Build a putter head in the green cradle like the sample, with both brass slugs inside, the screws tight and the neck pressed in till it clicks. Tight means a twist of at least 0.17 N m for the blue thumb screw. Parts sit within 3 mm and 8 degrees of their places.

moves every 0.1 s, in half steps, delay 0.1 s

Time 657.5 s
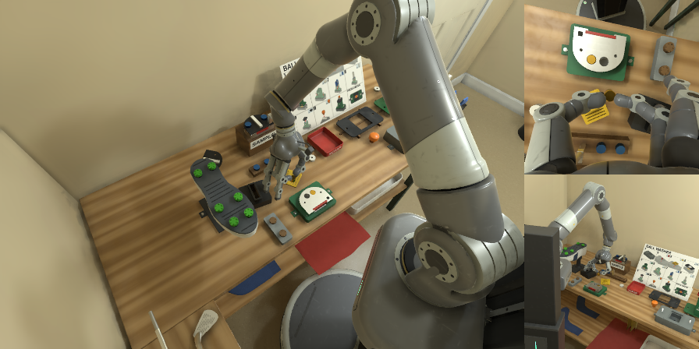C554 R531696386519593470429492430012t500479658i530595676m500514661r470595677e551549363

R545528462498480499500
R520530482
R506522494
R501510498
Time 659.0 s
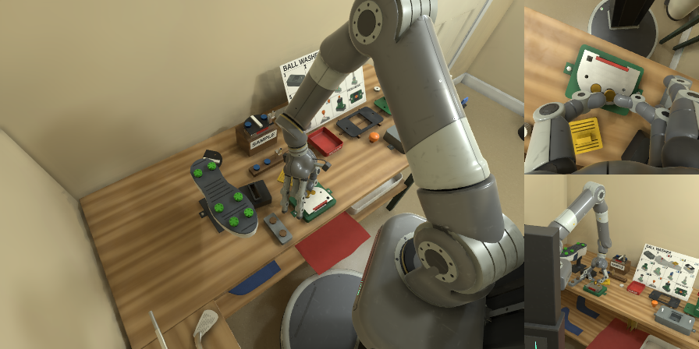C554 R539705380524593472438492422012t500479658i530595676m500514661r470595677e550552365

R500512500
R500510500
R500508500
R500506500
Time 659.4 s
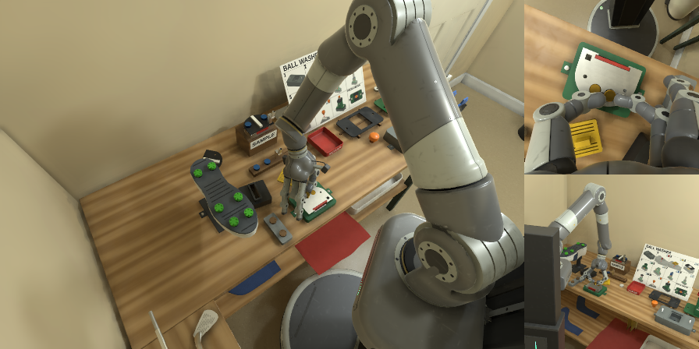C554 R539707380524593472438492422012t500479658i530595676m500514661r470595677e550554366

hold
hold
Rt500504499m500494497
Rt500501500m500498499
Rt500499500m500501500
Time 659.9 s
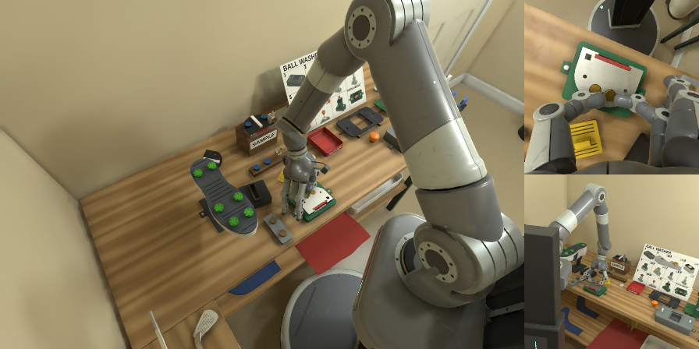C554 R539707380524593472438492422012t500479658i530595676m500514661r470595677e550554366

Rt500497500m500502500
Rt500496500m500504500
Rt500494500i500502499m500506500r500502499
Rt500492501i500514492m500508499r500516491
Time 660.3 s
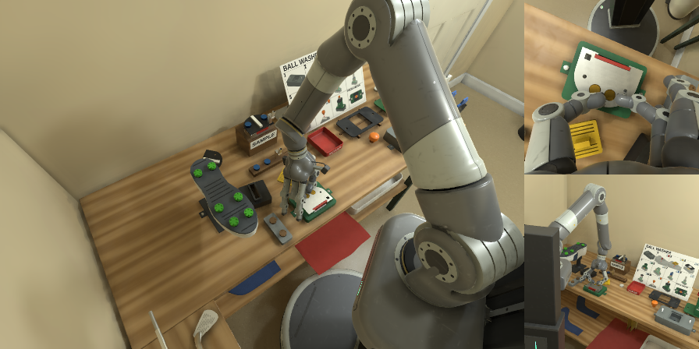C554 R539707380524593472438492422017t500477657i530595676m500517661r470595677e550554366

Rt500492501i500520489r500519489
Ri500518489r500519488
Ri500513491r500515489
R500496500i500511492r500511491
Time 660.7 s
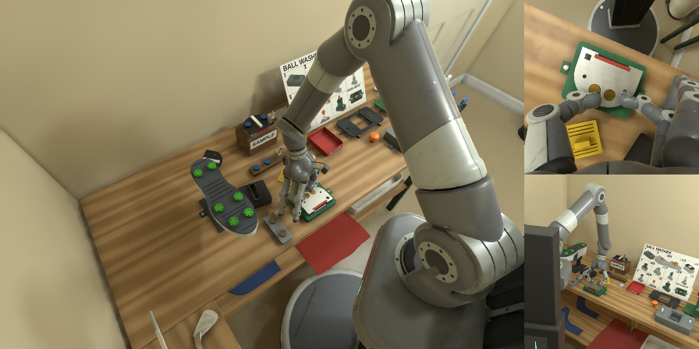C554 R539707380524593472438492422030t500471657i530614665m500524660r470614665e550554366

R500482500i500508494r500508494
R494464506t500502501i500505496
R475448525502498501500t500505500e500472477
R453438546503494502500i500502498e494476475
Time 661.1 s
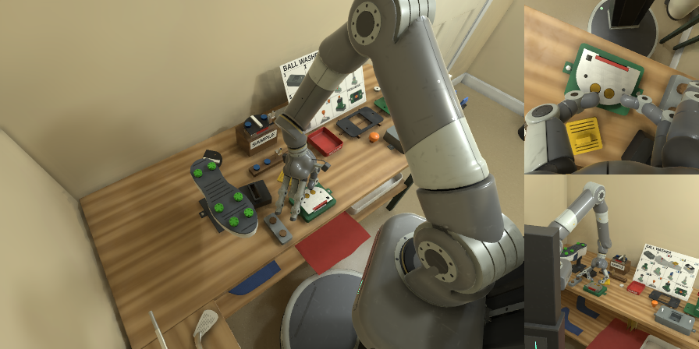C554 R538702381523593472439492422031t500470658i530623658m500524660r470625657e551549363

R433434562504492505500
R425434571506490506500
R424434578507490507500
R420434575507490507500
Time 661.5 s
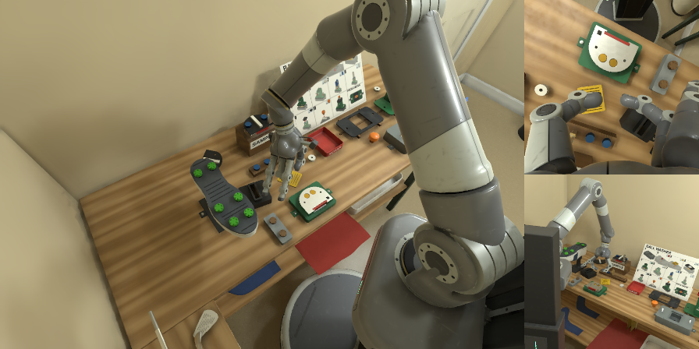C554 R523687395521595478444493417027t500474658i530623659m500524660r470624657e549547360

R418438576507488507500
R417444578509486508500
R411452579508486510500
R407466579508488510500i500503497
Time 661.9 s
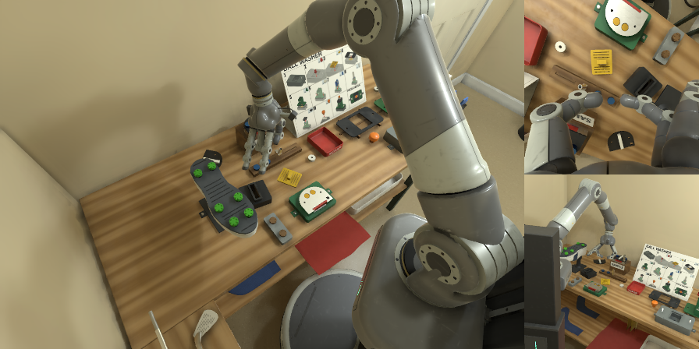C554 R505673413517597485453495412027t500474658i530623659m500524660r470624657e545551361

R402488576508488510500
R399510572510486511500
R400536563510486511500
R405558554508488510500
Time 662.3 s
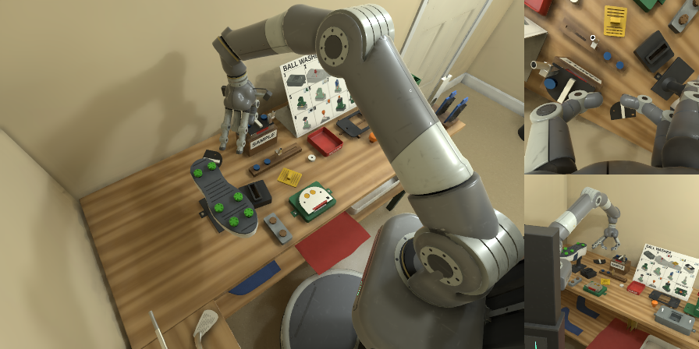C554 R483672429511599492462497408027t500474658i530622659m500524660r470624657e534569367

R409574540508490510500
R415582527508490510500
R420588504507488511500
R422592482507490511500
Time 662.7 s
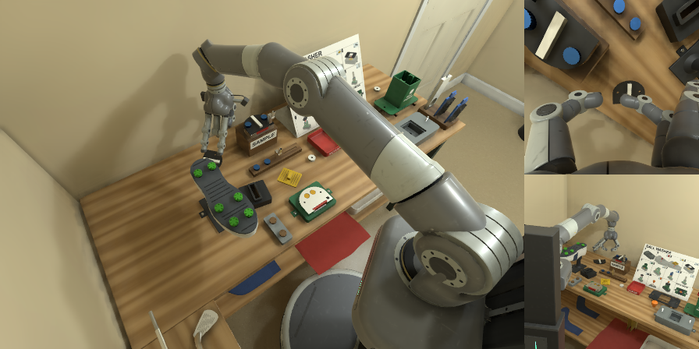C554 R463688437506600496470498405027t500474658i530622659m500524660r470624657e523596369

R436582463506492509500
R453568450506494506500
R472550457
R487538475
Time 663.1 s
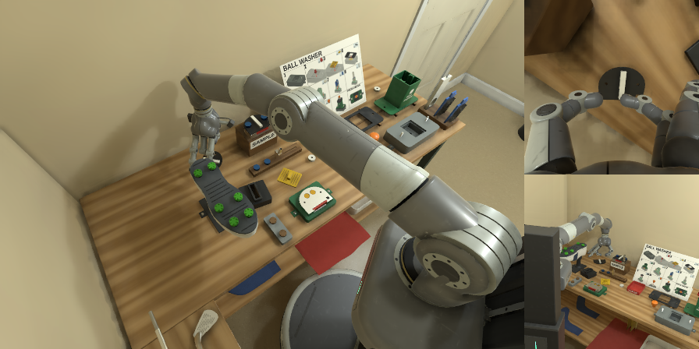C554 R451704428501600500475500403027t500474658i530622659m500524660r470624657e518602366

R493522489
hold
hold
hold
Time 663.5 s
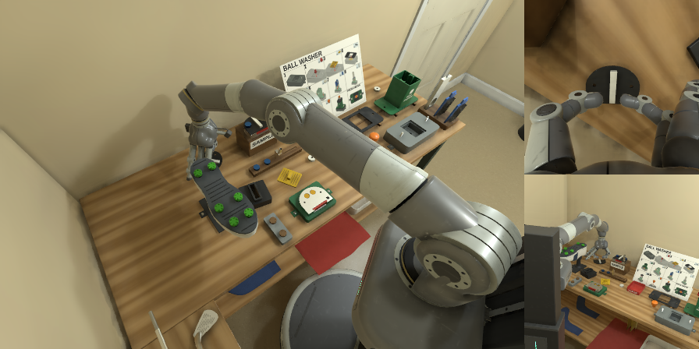C554 R449708426500600500475500403027t500474658i530622659m500524660r470624657e518602365

hold
R499506497500498500500t500501500i500502498m500499500
R498514496t500502499i500500499m500496499r500498501
R496522495500498500500t500501500i500502498m500499500r500500499
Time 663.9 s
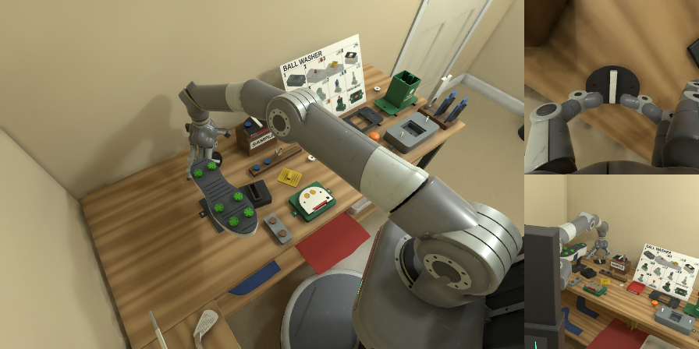C554 R449709426500600500476500403026t500474658i530622660m500524660r470624657e518604365

R498526496t500503499i500502498m500496499r500498502
R498522499t500501500i500505495m500499500r500502499
R500516500t500502499i500503497m500496499r500498502
Rt500500501m500501501r500501499
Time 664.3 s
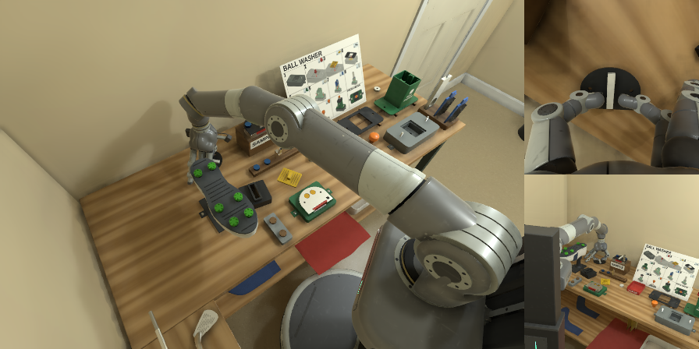C554 R449714425500600500477500403021t500476658i530620661m500520659r470624657e517608365

Ri500503497
Ri500506495r500505496
R500500500
Rt500505500m500496500r500502498
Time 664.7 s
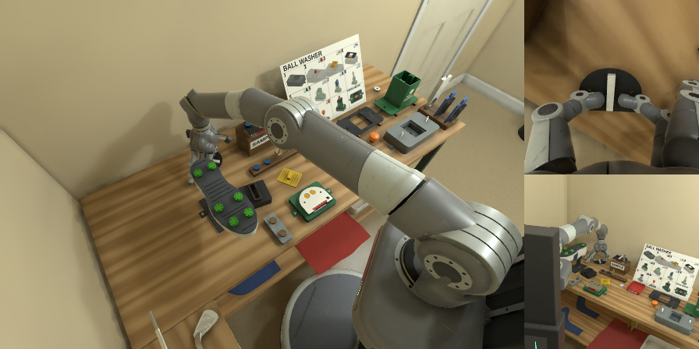C554 R449715425500600500477500403022t500476658i530620661m500521660r470624658e517608365

Rt500506500i500503497m500495500
Rm500495500
Rt500504500m500495500
Rt500503500m500495500
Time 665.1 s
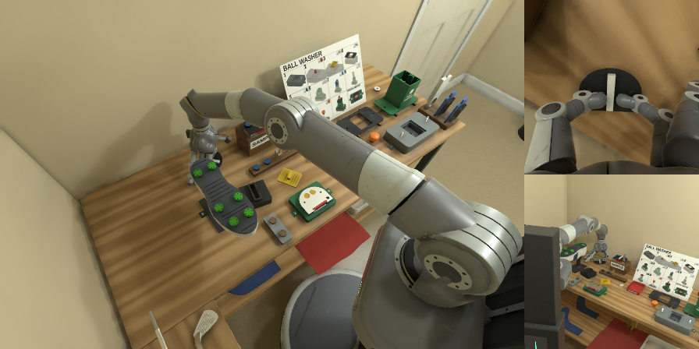C554 R449715425500600500477500403012t500481658i530622659m500516660r470625657e517608365

Rt500504500m500495500
Rt500504499m500495500
Rt500500499m500498499
Rt500502497i500501499m500495496r500496503
Ri500499501r500494505
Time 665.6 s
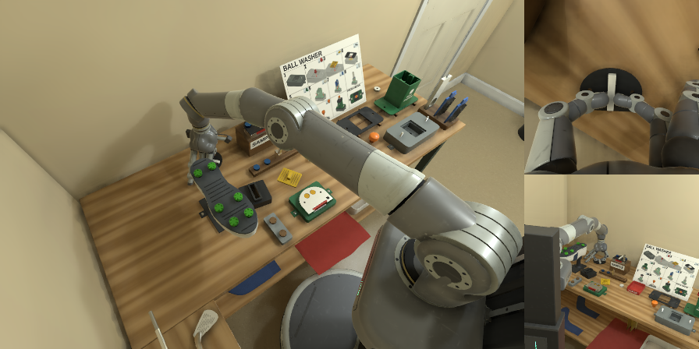C554 R449715425500600500477500403005t500483658i530621660m500512660r470624658e517608365

R500498500t500503498i500498502m500495497r500493506
R499482502500504500500i500498502m500495498r500493506
R497462508500510500500t500504499i500497503m500494498r500492506
R496436518500530500500t500505498i500496503r500493505
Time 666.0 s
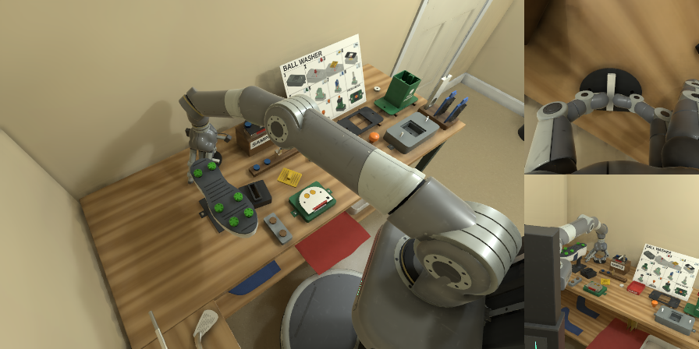C554 R448710426500600500473500404005t500483658i530618663m500511660r470615665e517605365

R493416526500550500500i500496503m500493497r500493504
R500396526499568502500t500506497i500495504m500491496r500493505
R513392517500578500500i500493505m500490495r500492505
R526418500498568499500t500507496r500492505
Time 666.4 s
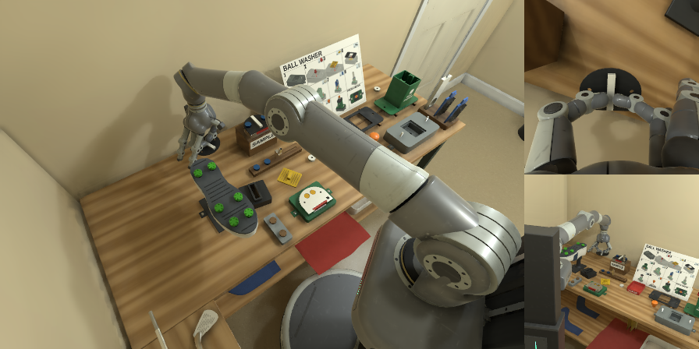C554 R449689431500600501430500428005t500484658i530612668m500511660r470607671e518596364

R534452479498552499500
R540468473498544499500i500497502m500490494r500495502
R543466472500546500500i500497502r500496502
R552468462500556500500i500497502r500496502
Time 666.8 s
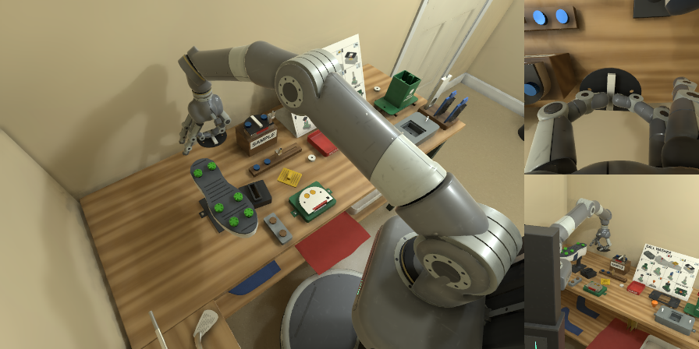C554 R457680426500600500408500460005t500484658i530607671m500511660r470599674e524575362

R562472449498566499500r500496502
R571474443498576499500
R577480440498584499500
R583488438498588499500
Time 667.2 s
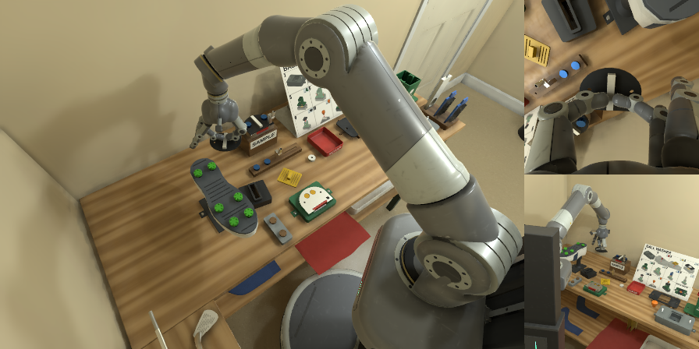C554 R473675414499600501402499518005t500484658i530605672m500511660r470596676e530553352

R583496441498588499500
R582502443498586499500
R586508445497588498500
R586516448497588498500
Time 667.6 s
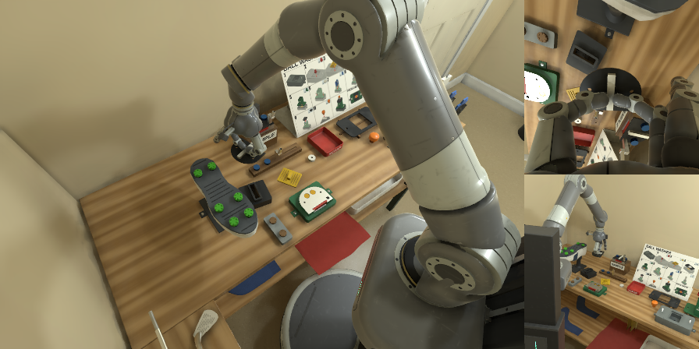C554 R492675401499600500435499576005t500484658i530605672m500511660r470596676e535540341

R587522450498588499500
R590528452498588499500
R592534454498588499500
R591540455498586499500
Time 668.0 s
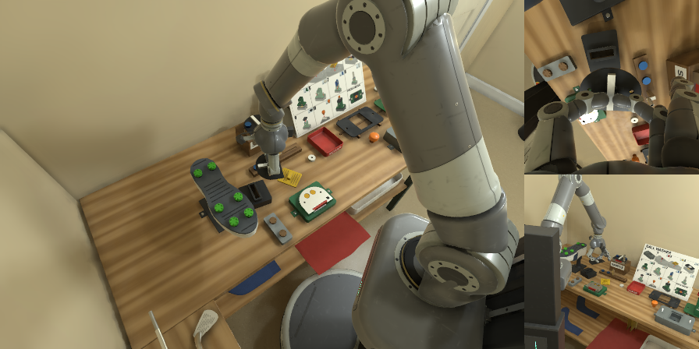C554 R512681390499600500499500600005t500484658i530605672m500511660r470596676e538534335

R596544456499586497500
R601548454499586497500
R602550453500584500500
R597548457500574500500
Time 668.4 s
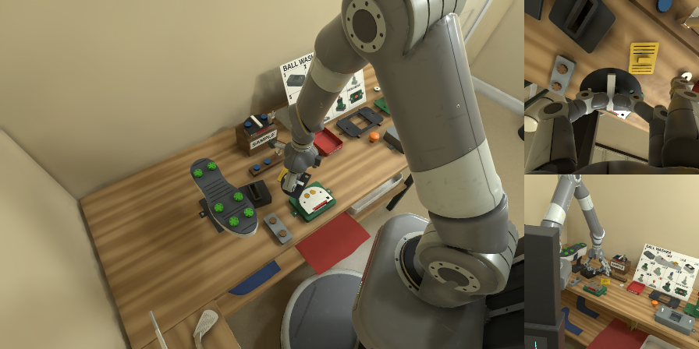C554 R534692380500600500562500579004t500484658i530605672m500511660r470596676e540534336

R587544462500558500500
R562536472500536500500
R537528483500514500500
R517518492
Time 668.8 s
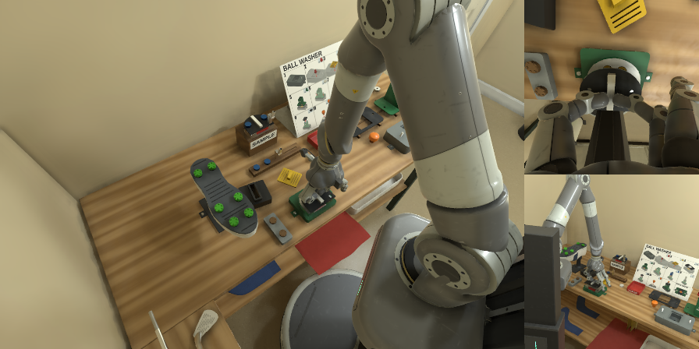C554 R548700374499600500583501556005t500484658i530605672m500511660r470596676e547536346

hold
hold
hold
hold
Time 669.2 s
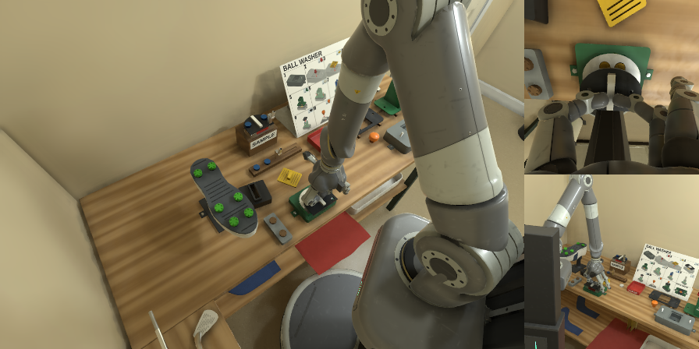C554 R549701373500600500582500557005t500484658i530605672m500511660r470596676e548537347

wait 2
R497502505
R494506510
R491510515
R488512519502502501500
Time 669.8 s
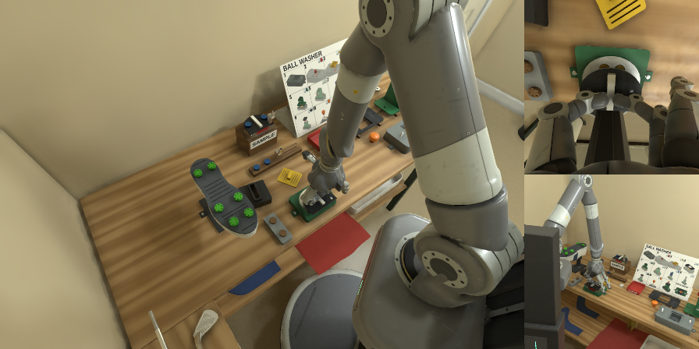C554 R548702375500600500582500557005t500484658i530605672m500511660r470596676e546538348

R492512514
R496510507
R498508503
R500506500
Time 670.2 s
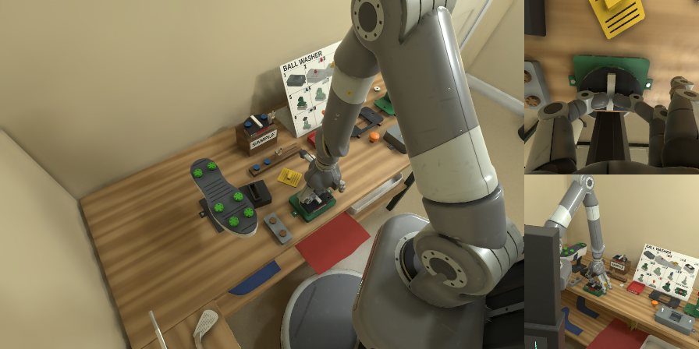C554 R546705377499600500583500556005t500484658i530605672m500511660r470596676e546541351

R501504498
R498504499
hold
R500500500
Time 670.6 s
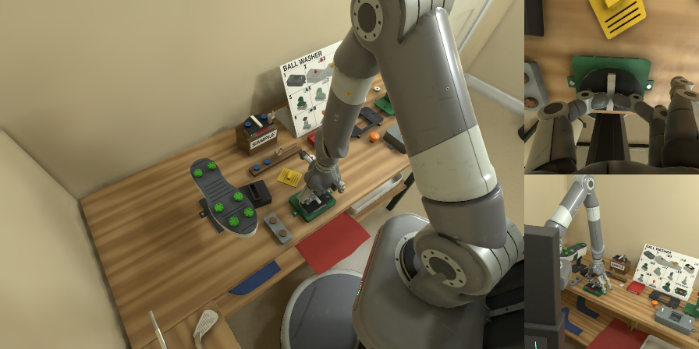C554 R546706377499600500583500556005t500484658i530605672m500511660r470596676e546541351

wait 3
Rt500503498m500494497
Rt500499500m500499500
R500502500t500498500m500502500
Rt500497500m500503500
Rt500496500m500505500
Rt500492500i500505496m500509500r500508496
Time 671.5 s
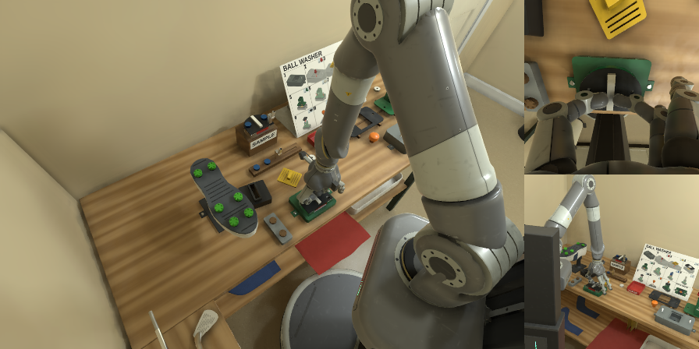C554 R546706377499600500583500556008t500482658i530605672m500513660r470596676e546541352

Rt500489501i500510493m500513500r500517491
Rt500491500i500511492r500520487
Ri500513490r500518487
Ri500510492r500510492
